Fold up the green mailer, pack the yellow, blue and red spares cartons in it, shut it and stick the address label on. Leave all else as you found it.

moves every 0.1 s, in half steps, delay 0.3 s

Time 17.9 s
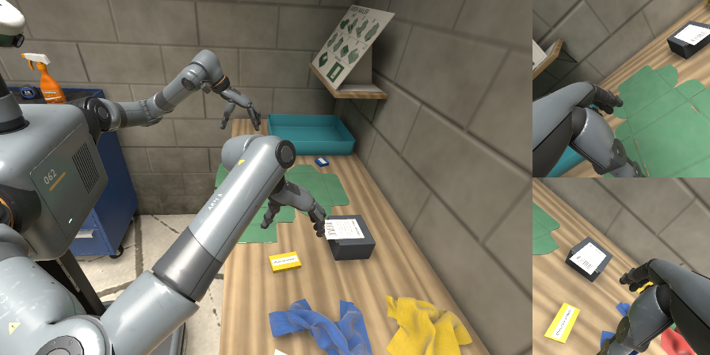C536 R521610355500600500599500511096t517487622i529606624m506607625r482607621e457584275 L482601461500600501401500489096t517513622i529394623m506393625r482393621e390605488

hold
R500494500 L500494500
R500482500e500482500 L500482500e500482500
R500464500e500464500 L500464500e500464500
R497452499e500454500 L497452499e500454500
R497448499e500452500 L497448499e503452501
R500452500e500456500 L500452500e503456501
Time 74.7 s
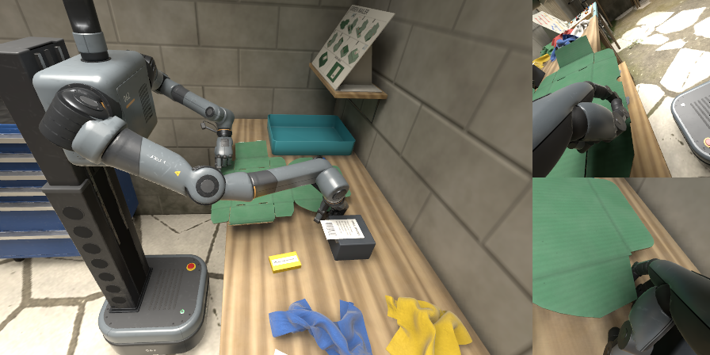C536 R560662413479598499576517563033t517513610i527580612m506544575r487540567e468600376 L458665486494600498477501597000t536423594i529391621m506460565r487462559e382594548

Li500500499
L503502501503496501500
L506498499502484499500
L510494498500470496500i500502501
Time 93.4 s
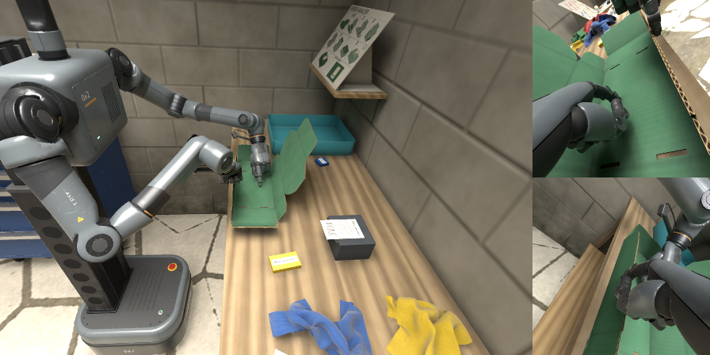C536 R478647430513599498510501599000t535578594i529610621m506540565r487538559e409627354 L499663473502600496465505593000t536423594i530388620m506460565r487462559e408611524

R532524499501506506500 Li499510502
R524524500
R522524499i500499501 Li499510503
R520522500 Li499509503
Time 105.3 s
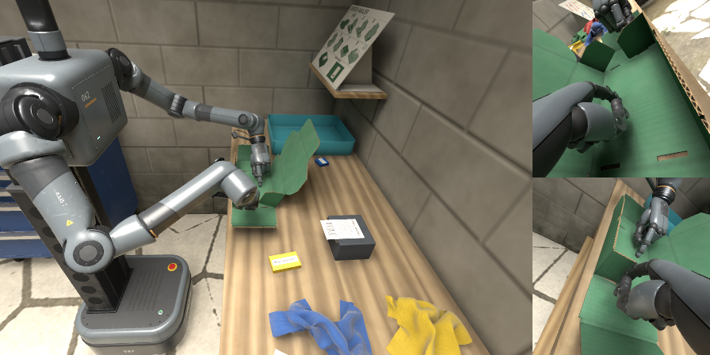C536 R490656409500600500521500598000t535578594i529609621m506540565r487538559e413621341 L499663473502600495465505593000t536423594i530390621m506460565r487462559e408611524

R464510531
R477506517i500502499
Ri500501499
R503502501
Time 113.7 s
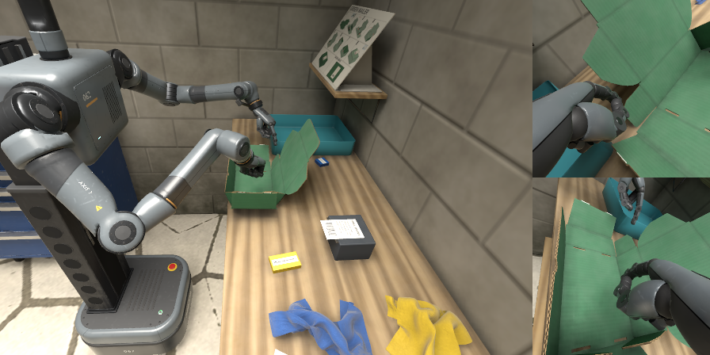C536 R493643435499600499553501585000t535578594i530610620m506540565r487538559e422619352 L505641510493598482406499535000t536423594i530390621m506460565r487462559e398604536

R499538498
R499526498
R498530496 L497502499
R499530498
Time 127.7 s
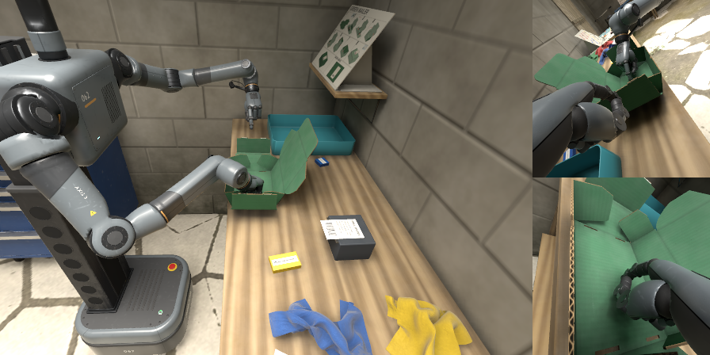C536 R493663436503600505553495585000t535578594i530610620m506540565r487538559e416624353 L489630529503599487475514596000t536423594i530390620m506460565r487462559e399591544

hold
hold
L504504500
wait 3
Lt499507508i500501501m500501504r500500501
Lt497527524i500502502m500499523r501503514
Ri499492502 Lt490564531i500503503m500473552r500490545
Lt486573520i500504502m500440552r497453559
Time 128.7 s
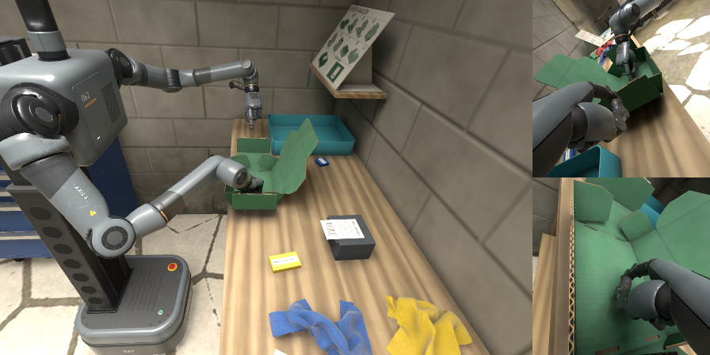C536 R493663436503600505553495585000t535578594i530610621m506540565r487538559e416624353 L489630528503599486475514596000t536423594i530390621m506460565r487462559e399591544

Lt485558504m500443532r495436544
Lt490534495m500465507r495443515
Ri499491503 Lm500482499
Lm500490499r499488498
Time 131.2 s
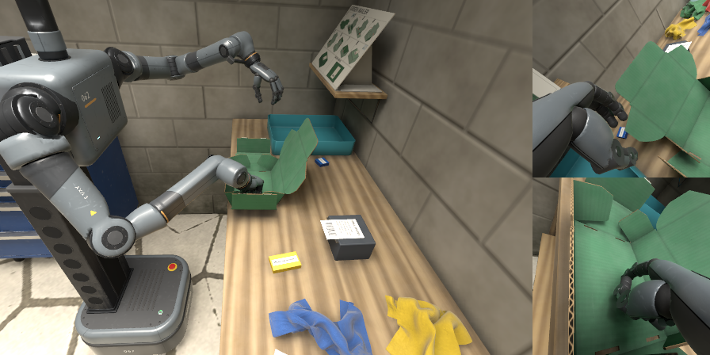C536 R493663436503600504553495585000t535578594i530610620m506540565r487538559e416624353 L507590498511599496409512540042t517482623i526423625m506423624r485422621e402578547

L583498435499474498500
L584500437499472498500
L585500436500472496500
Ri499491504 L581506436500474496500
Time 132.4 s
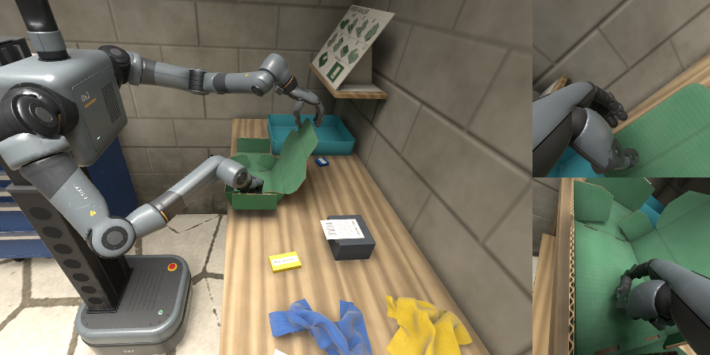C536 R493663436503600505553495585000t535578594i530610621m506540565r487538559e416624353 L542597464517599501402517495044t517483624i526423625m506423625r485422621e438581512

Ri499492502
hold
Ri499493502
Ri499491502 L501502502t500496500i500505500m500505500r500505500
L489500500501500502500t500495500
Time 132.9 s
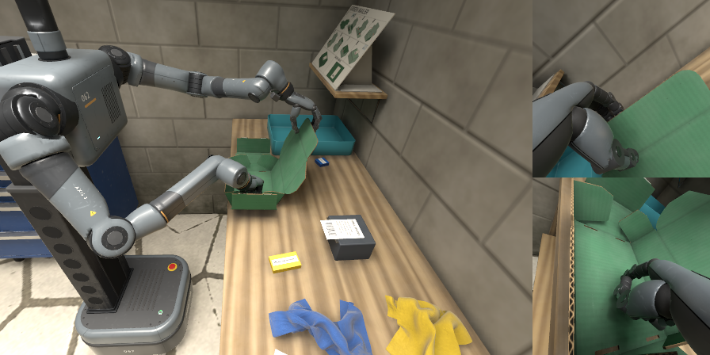C536 R493663436503600505553495585000t535578594i530610621m506540565r487538559e416624353 L540602464517599501402517495044t517483624i526423625m506423625r485422621e436584514

L481500502500500504500i499505500m500505500r500505500
L477498502499500507500t500496500i499506500m500505500r500506500
Ri499490503 L476498500501500506500t500496500i499506500m500505500r500506500
L478498499501500506500t500496500i499506500m500505500r501506500e493494514
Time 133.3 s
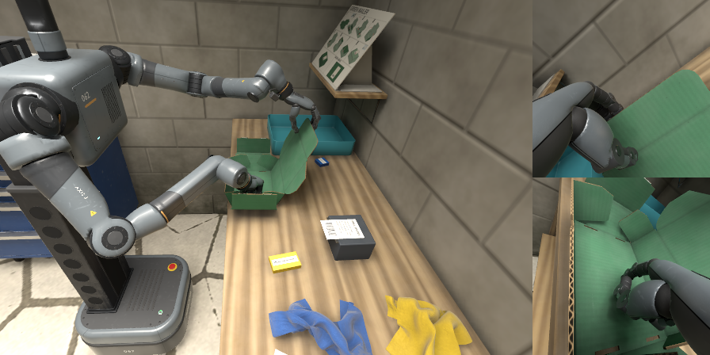C536 R493663436503600505553495585000t535578594i530610620m506540565r487538559e416624353 L539601464517599501402517495037t517480624i526427625m506427625r485426621e436584514

Ri499489503 L478498499501500506500t500496500i499506500m500505500r501506500
L478496499501500506500t500495500i499506500m500505500r501506500
L477496502499500507500t500495500i499506500m500505500r501506500
L477496502t500495500i499506500m500505500r501506500
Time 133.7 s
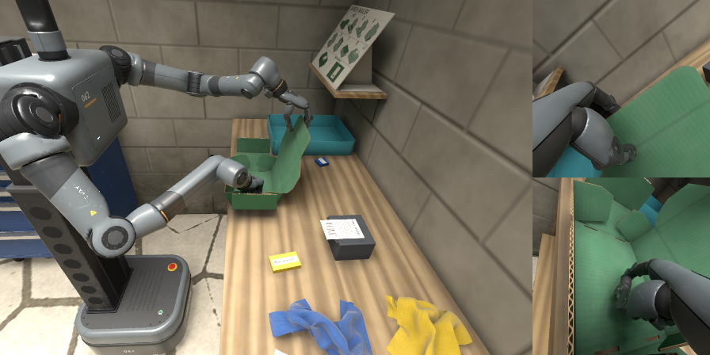C536 R493663436503600505553495585000t535578594i530610620m506540565r487538559e416624353 L532600464513599501401513495026t517476624i525433625m506433625r486433621e434584517

Ri499489504 L478498499500500504500t500495500i499506500m500505500r501506499
L478498499501500506500t500495500i499507500m500505500r501506499
L478496499499500507500t500495500i499506500m500505500r501506500
Ri499490504 L478498501499500507500t500495500i500504499m500505500
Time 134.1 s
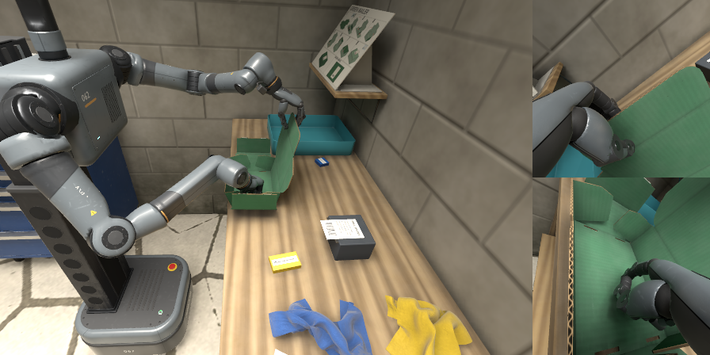C536 R493663436503600505553495585000t535578594i530610620m506540565r487538559e416624353 L526599464509600500401509495013t517470624i525441625m506439625r486440622e433584519

L478498501501500506500t500495500m500505500
L478496499501500506500t501490496i499508497m500502498r500503499
Ri499491503 L476496500501500506500t502477490i499515494m500505496r500505498
L477496502501502506500t504466483i498522490m500508495r501507497
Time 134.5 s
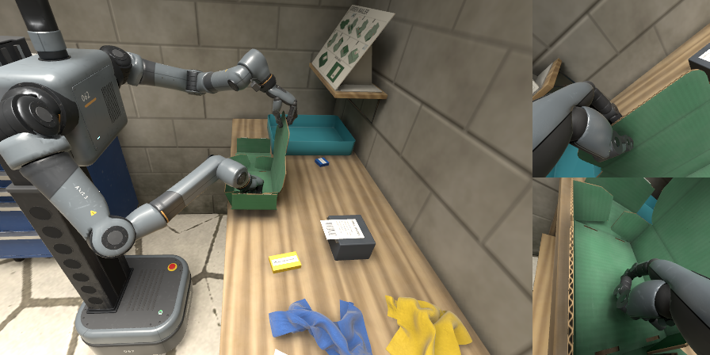C536 R493663436503600505553495585000t535578594i529610621m506540565r487538559e416624353 L520598463505600500400505495002t517465624i524448625m506445625r487447622e431584521

L483494501500500504500t505467483
Ri499492502 L492498501499500503500t505467482i498522489
L501502502
L503506501t505467483
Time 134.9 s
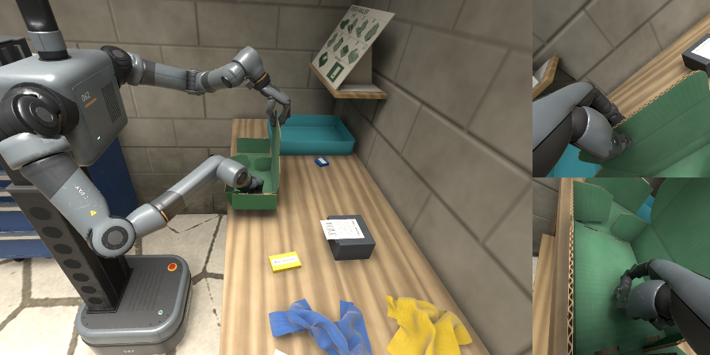C536 R493663436503600505553495585000t535578594i529610621m506540565r487538559e416624353 L514597463501600501400501495000t517462623i524449625m506448623r487448621e430585523

L503508501
hold
hold
L505510502
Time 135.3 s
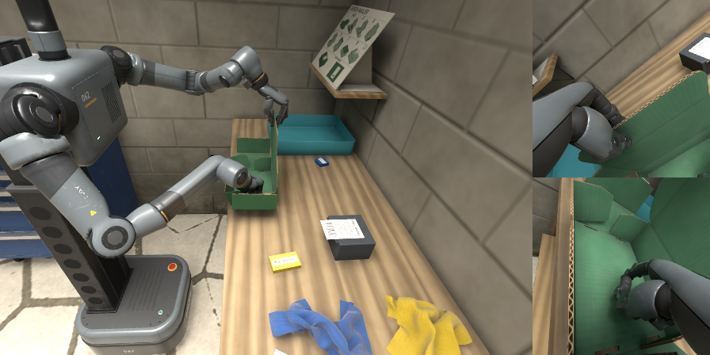C536 R493663436503600505553495585000t535578594i530610620m506540565r487538559e416624353 L513597463501600500400501495000t517462623i524449625m506448623r487448621e430585523

L505512502
Ri499491503
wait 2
R498498496i499490503
R498470496
R501442497
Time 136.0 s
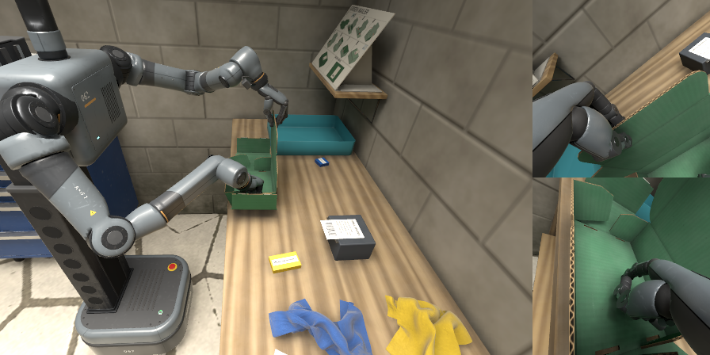C536 R493663436503600504553495585000t535578594i530610620m506540565r487538559e416624353 L513598463501600500400501495000t517462623i524449625m506448623r487448621e430585523

R500424496496502502500i500503499
R496414491496504502500i501508498 Lt506466483m500506498r500507497
R497406488498506501500i501508498
R498404486499508503500
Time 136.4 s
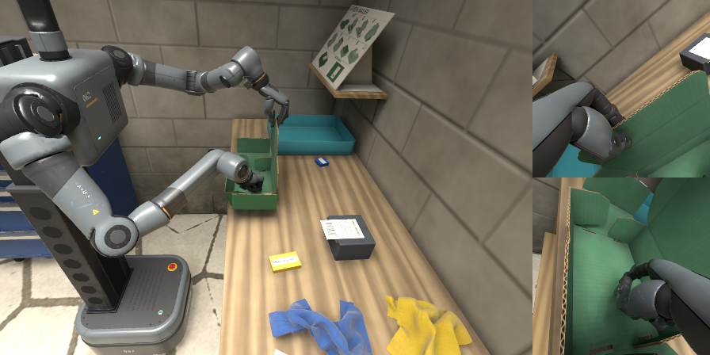C536 R492656435500600501553499585000t535578594i529601623m506540565r487538559e418622352 L513598463501600500400501495000t517462623i524449625m506448623r487449621e430585523

R496404482499508503500
R494412472503512503500
R491428460509518505500e495500489
R488460444512524508500
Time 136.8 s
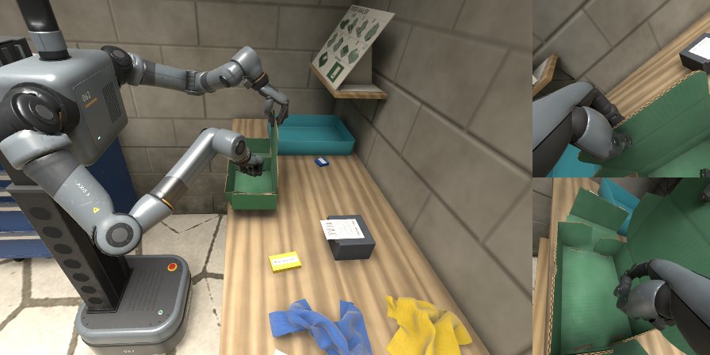C536 R491636433500600500557500582000t535578594i529609621m506540565r487538559e422619351 L513597463501600500400501495000t517462623i524450625m506449624r487449621e430585523

R489488435515528509500
R489504431517528510500
R487508431517528510500
R487508431517528510500
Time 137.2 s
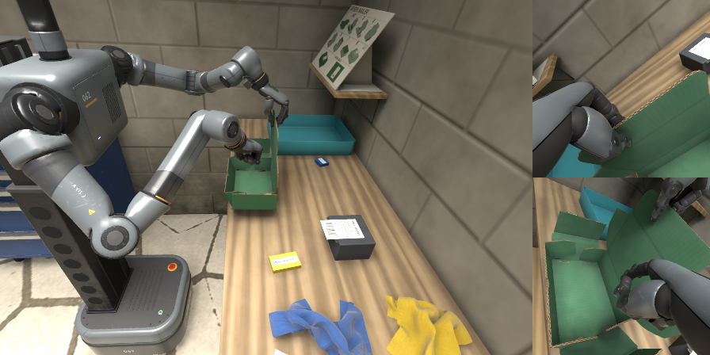C536 R489621424497600506568497574000t535578594i529610621m506540565r487538559e421618348 L513597463501600500400501495000t517462623i524450625m506449624r487449621e430585523

R488508433517528510500
R486508434517528510500
R485508432517528510500
R487510431517528508500
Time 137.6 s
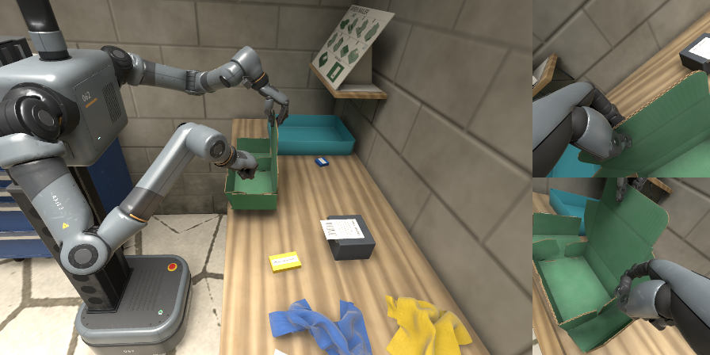C536 R486621409494598521582493556000t535578594i529610621m506540565r487538559e407624341 L513597463501600500400501495000t517462623i524450625m506449624r487449621e430585523

R488510438517528508500
R492506462510516507500
Lm500504498
hold
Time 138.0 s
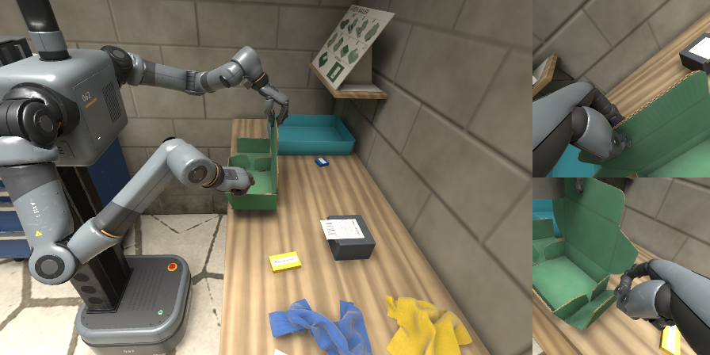C536 R482623395494593536593492536000t535578594i529610621m506540565r487538559e393627338 L513597463501600500400501495000t517462623i524450625m506449624r487449621e430585523

hold
hold
Rt500493508m500500501
Rt497471524i500498501m500501503r500500502
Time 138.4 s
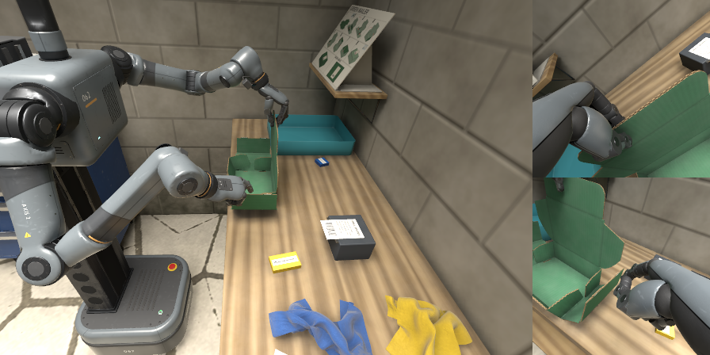C536 R481623390494591541595493529000t535578594i529610621m506540565r487538559e388628338 L513597463501600500400501495000t517462623i524450625m506448624r487449621e430585523

Rt491443530i500497502m500501505r500501504
Rt484424519i500496503m500503508r500502506
Rt485441506m500502507r500502506
R502500499t490464496m500502505
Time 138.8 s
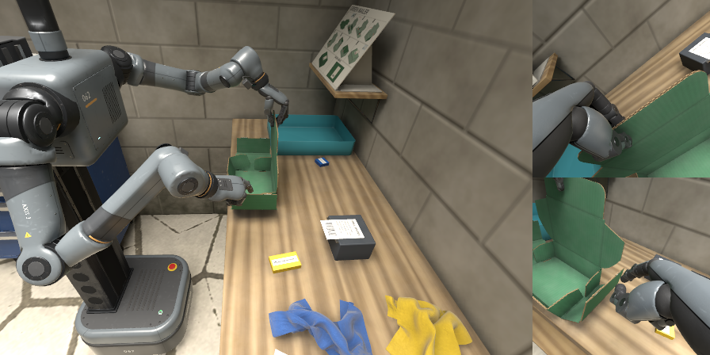C536 R481623390494591540595494529000t534560611i529609622m506541567r487538560e388628338 L513597463501600500400501495000t517462623i524450625m506448624r487449621e430585523

Rt496485496
hold
R501504502502502499500t499504501i500498501
R497512508505510496500t499511501i499492500 Lt507466482r501508496
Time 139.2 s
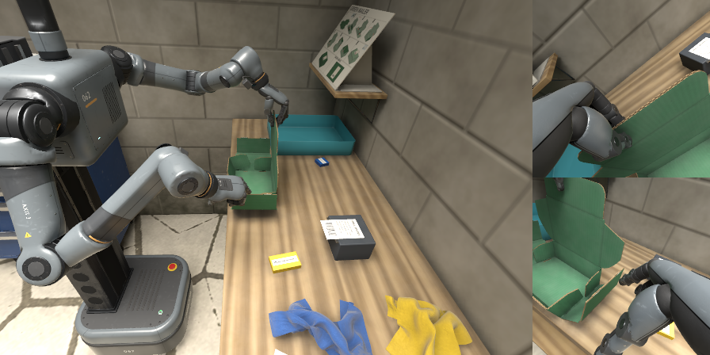C536 R481623390494591540595494529064t518493624i529604624m506543574r487540566e388628338 L513597463501600500400501495000t517462623i524450625m506448624r487449621e430585523

R492520512506516493500t500514501i499489500
R489524516508518492500t500512500i499489500
R489526516509520490500t500503500i500497500
R489526514509520490500t501516500i499484500m500500498r500500498e435514542
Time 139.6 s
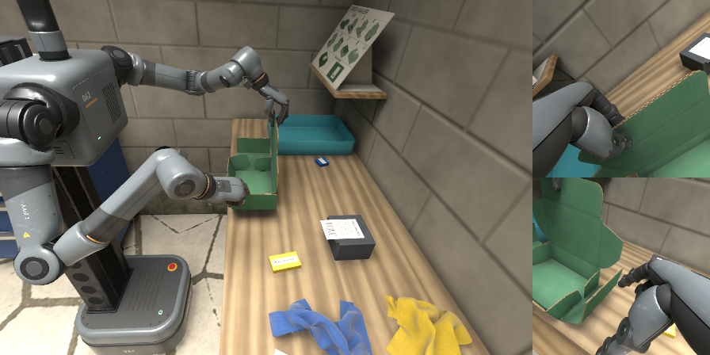C536 R481625391498590543597491524057t517496624i528597625m506544575r487540567e386629339 L513598463501600500400501495000t517462623i524450625m506448624r487449621e430585523

R487526515509520491500t500503500i500499500m500500499r500500499
R489528516509520491500t500513500i499490500m500500499r500500499
R489528516508518492500t499494500i500504500m500500501r500500501
R489530516508518492500
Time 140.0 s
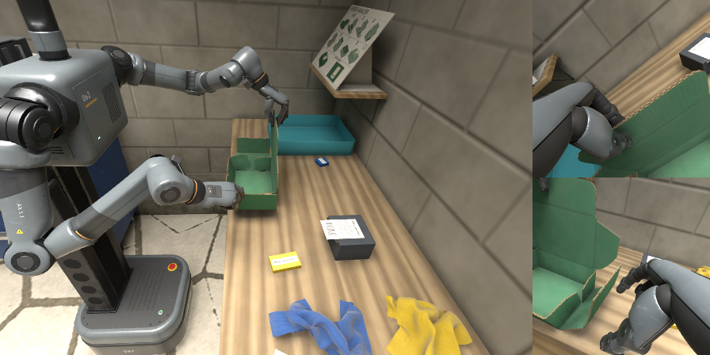C536 R478630394511587548598483509037t517510624i527583625m506544574r487540566e373632346 L513597463501600500400501495000t517462623i524450625m506448624r487449621e430585523

R490532517508518492500e445494533
R492532517506514493500e460492509
R496534515503508497500e476492491
R499534513e490494483
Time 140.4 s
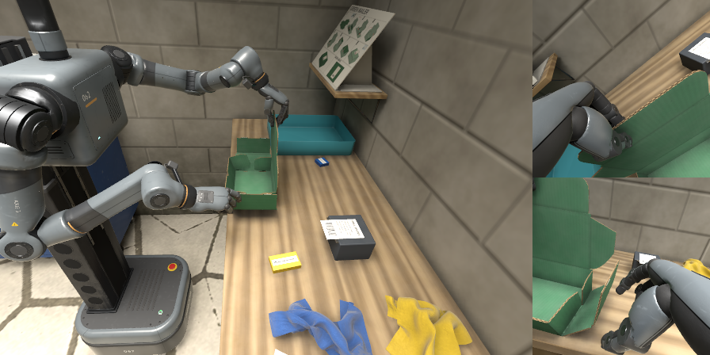C536 R476636398523583551597477494041t517507624i527586625m506544575r487540567e360633356 L513597463501600500400501495000t517462623i524450625m506448624r487449621e430585523

R500530515e495496493
R500524524500500500500e496502511 Lm500503499
R500514535e502504510
R500502539e510504502
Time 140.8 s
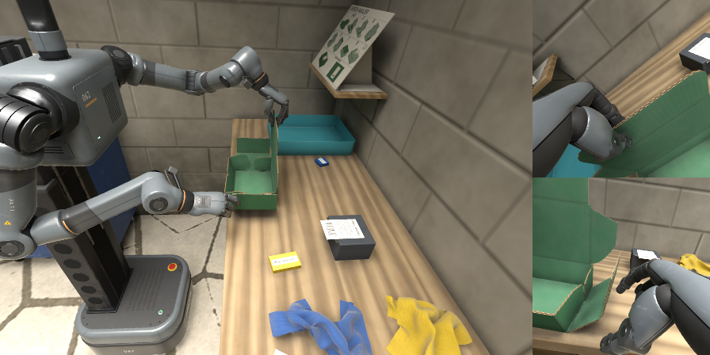C536 R475643401528582551596475488043t516505624i527586625m506544575r487540567e355631356 L513598463501600500400501495000t517462623i524450625m506448624r487449621e430585523

R500492539e510506507
R500490539e513506505
R500488539e517506499
R498492540e516506506
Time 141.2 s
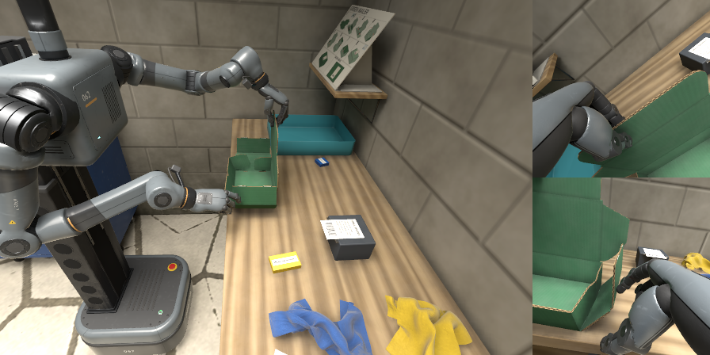C536 R475645408528581551596474488043t516505624i527587625m506544575r487540567e355631357 L513598463501600500400501495000t517462623i524450625m506448624r487449621e430585523

R501494541e516506506
R503502542e522506499
R508508538i500500499e527504492
R516510526e531504491
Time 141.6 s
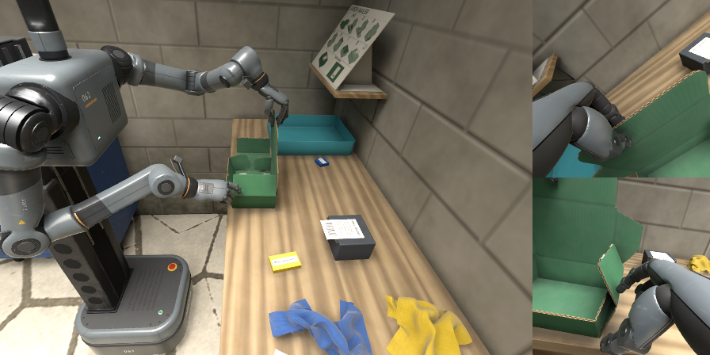C536 R474643417528581551596474488044t516505624i527587625m506544575r487540567e359633359 L513597463501600500400501495000t517462623i524450625m506448624r487449621e430585523

R522508514e533504490
R524508509e529506496
R526510508e526506504
R526510510i500500501e525504507
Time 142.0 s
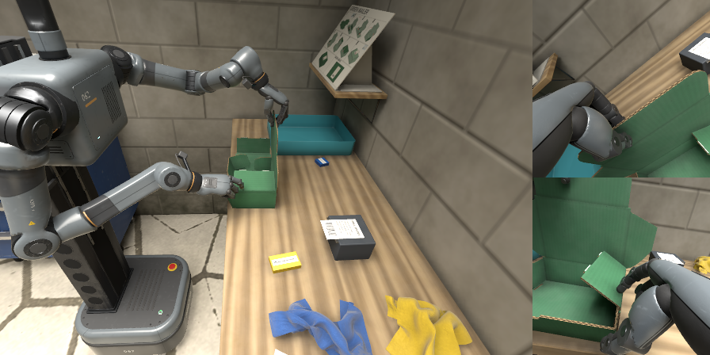C536 R476644424528581551596474488043t516505624i527587624m506544575r487540567e364634358 L513598463501600500400501495000t517462623i524449625m506448624r487449621e430585523

R528512509
R529514507
R527514506t501502500i500494500
R518518505t501510500i499487500m500500498r500500498
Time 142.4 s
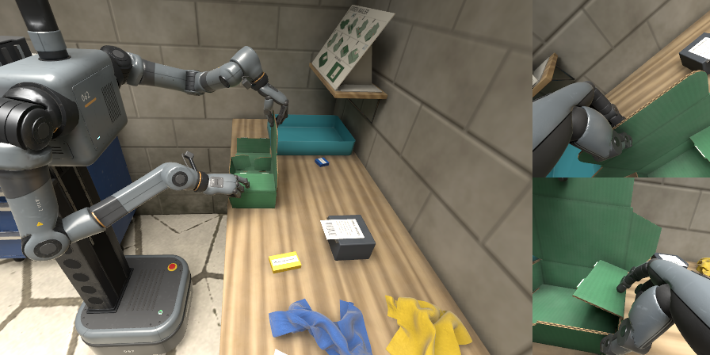C536 R481644425529581551596473488045t516504624i527588625m506544575r487540567e370635358 L513597463501600500400501495000t517462623i524449625m506448624r487449621e430585523

R508522503t501518500i498480499m500500497r500500497
R502524504t501516500i499483499m500500497r500500497
R502526504t501510500i499489499m500500497r500500497
R503532503t501505500i499493499m500500497r500500497
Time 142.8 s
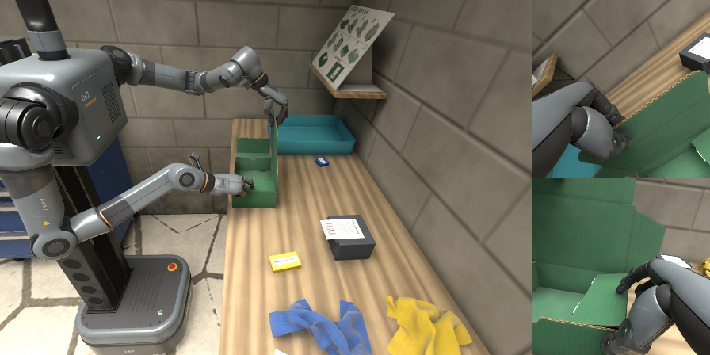C536 R485645426529581551596473488041t517506624i527584625m506544574r487540566e374635359 L513597463501600500400501495000t517462623i524449625m506448624r487449621e430585523

R505534502t501502500i500495500m500500497r500500497
R505530502t501500500i500497500m500500497r500500497
Rt500499500i500501500m500500497r500501498
R504512498t500499500i500502500m500500499r500501500
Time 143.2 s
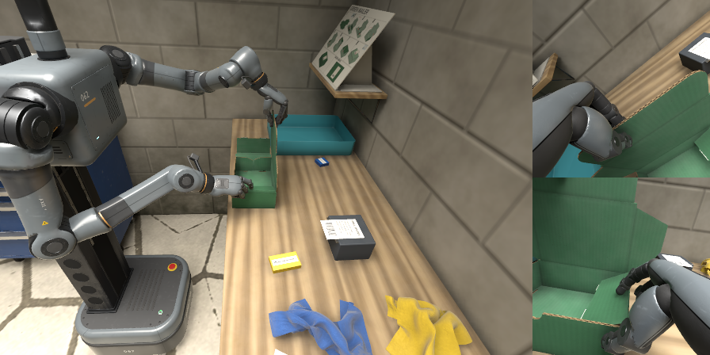C536 R485646427529580552595473488039t517508624i527583625m506544570r487540562e373635360 L512598463501600500400501495000t517462623i524449625m506448624r487449621e430585523

Rt500499500i500502500m500500502r500501502
R505510498500500504500t500502500i500499500m500500503r500500503
R507506495496496515500m500500504r500500503
R508500494491490528500m500500504
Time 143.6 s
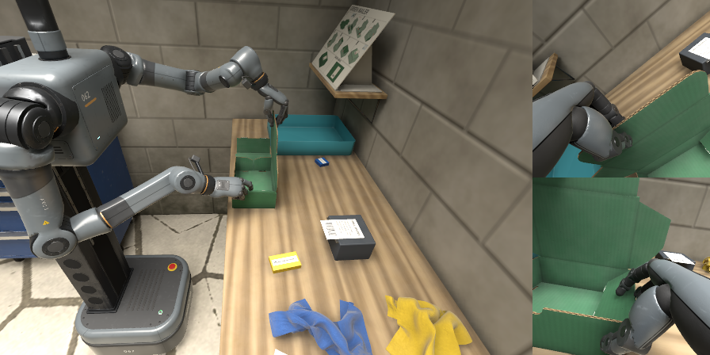C536 R485648427529581551596473489040t517506624i527581625m506544567r487541560e373635360 L513597463501600500400501495000t517462623i524449625m506448624r487449621e430585523

R510496493487486534500m500500503r500500502
R510496493487484534500t500501500
R508496494487484534500r500499502
R507494495485484535500m500500501
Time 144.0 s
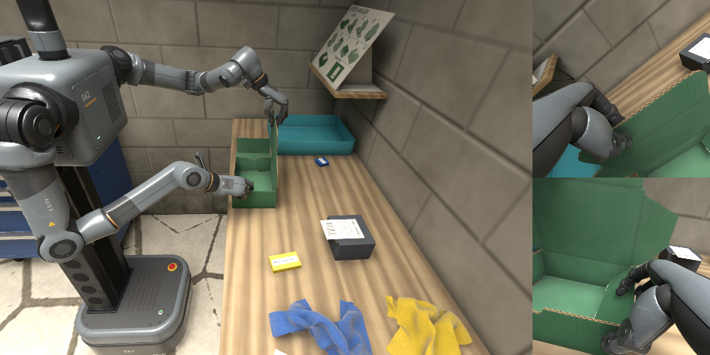C536 R485648427515586549599485495039t517507624i527581624m506544571r487541563e379635357 L513598463501600500400501495000t517462623i524449625m506448624r487449621e430585523

R506494493487484534500t500499500i501505501 Lm500502499r501509495
R508496492486484532500m500500501
R508496492486476522500
R510498493485470511500t500499500i500503500m500500502r500500502
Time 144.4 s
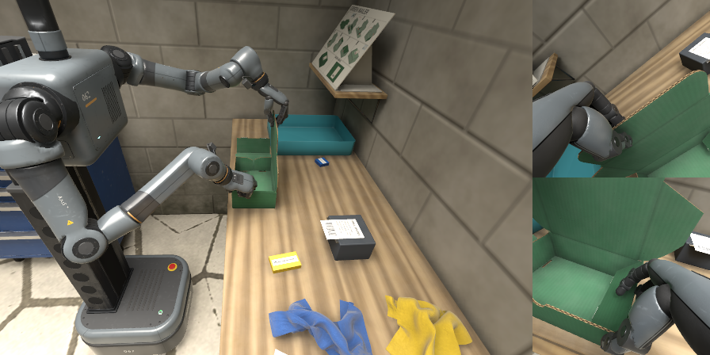C536 R486646426489590541599509507039t517507624i527582625m506544573r487540565e396632355 L513598463501600500400501495000t517462623i524449625m506448624r487449621e430585523

R510500493486468504500t500499500i500503499
R507502495492478501500i500503499r500500501
Ri500504500
Ri500503500
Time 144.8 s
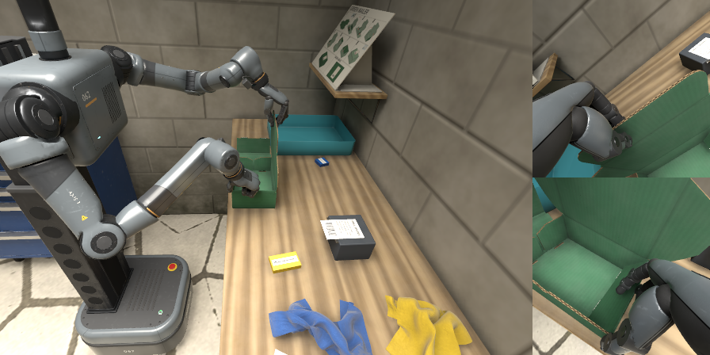C536 R486644425470591528594523524042t517506624i527585625m506544574r487540566e408628356 L513598463501600500400501496000t517462623i524449625m506448624r487449621e430585523

R502500499500500500500 L502502499500500500500
Ri500502500
Ri500501500 L503502501
R500502500 Lt505467483i498524489m500502500r500506497
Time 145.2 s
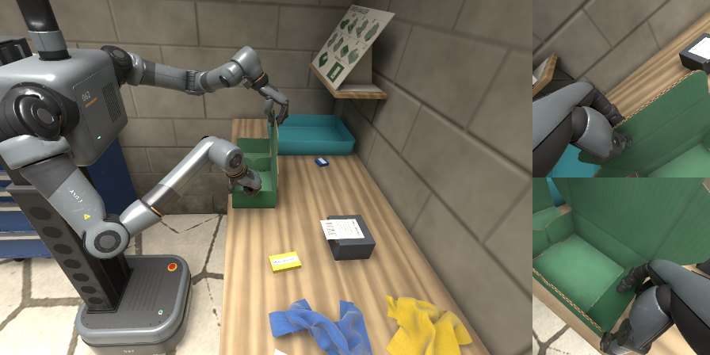C536 R487644424469592524593524530043t517506624i527588625m506544575r487540567e412626355 L513597463501600500400501496000t517462623i524449625m506448624r487449621e430585523

hold
L500502500
R500502500498498501500i500500501 L500504500
R497500497496494502500i500499500 L496506500501500502500
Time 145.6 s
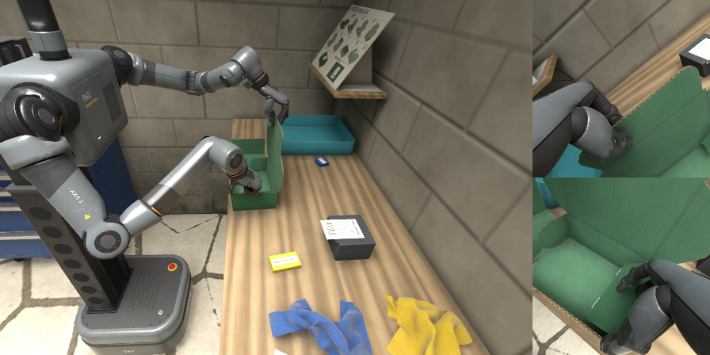C536 R487644424469592524593524530044t517505624i527588625m506544575r487540567e412626355 L513597463501600499400501496000t518462623i524448625m506448624r487451620e430585523

R498498495494486501500i500499500 L494508501
R502498495489476500500 L496510500503498501500
R507498495487468499500i500498500
R509500496487466501500i500497500 L501508502501500502500
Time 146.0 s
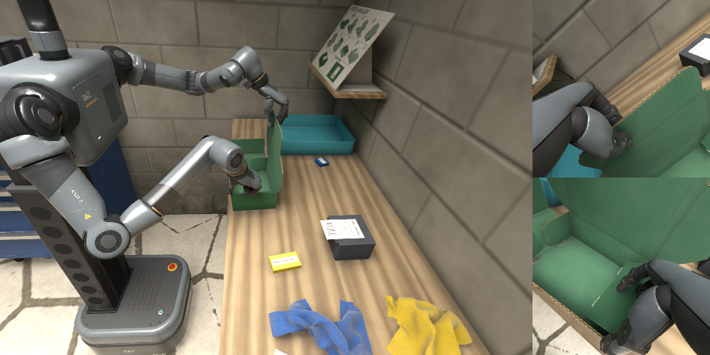C536 R486644424468592521591524533044t517505624i527589625m506544575r487540567e412626355 L513597463501600499400501495000t518462623i524449625m506448624r487451620e430585523

R507500497488466499500
R507500497491466495500i500497500
R507502495496466491500i500497500
R507504495499466487500i500497500
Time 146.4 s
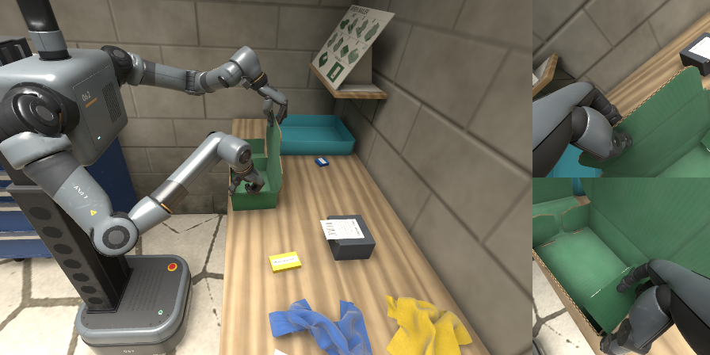C536 R487644422465593507583527549044t517505624i527589625m506544575r487540567e419622353 L512597463501600500400501495000t518462623i524449625m506448624r487451620e430585523

R507504497501466487500
R507502497501466487500i500497500
R505502498501468487500i500497500
R505504498501466487500
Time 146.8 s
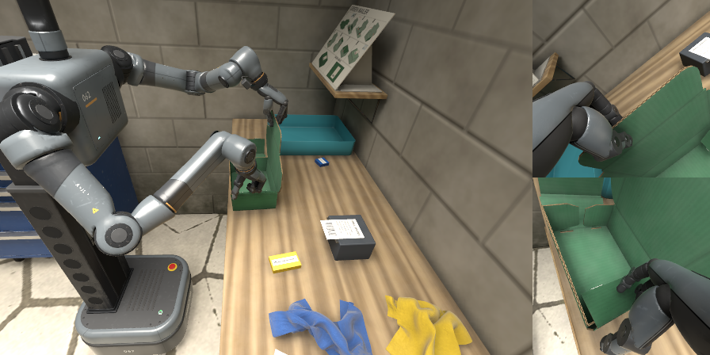C536 R489644421473596494567523570044t517505624i527588625m506544575r487540567e422619351 L512597463501600500400501495000t518462623i524449625m506448624r487451620e430585523

R507504495502466486500
R507506495508470488500i500498501
R507508495515472489500
R509510496517472490500
